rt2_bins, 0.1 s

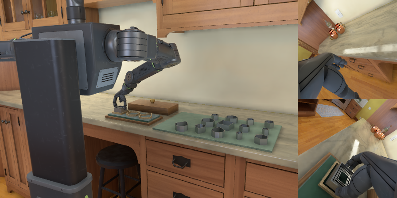R 488 120 54, 1 0 -100, 14 99 0, 47, tips 13 8 104, 20 68 105, 6 68 105, -9 36 47, -18 35 43. L 268 541 200, 0 0 -100, -71 -70 0, 81, tips 13 10 103, 18 -89 104, 3 -90 105, -11 -90 102, -24 -88 86. Base. Camera -660 -617 403, 88 42 -22, 43 -90 -3

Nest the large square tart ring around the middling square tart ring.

0 128 129 128 128 128 128 152 128 128 128 128 128 128 128 128 128 128 128 128 128 128 128 128 128 128 128 128 128 0 128 128 128 128 128 128 128 128 128 128 128 128 128 128 128 128 128 128
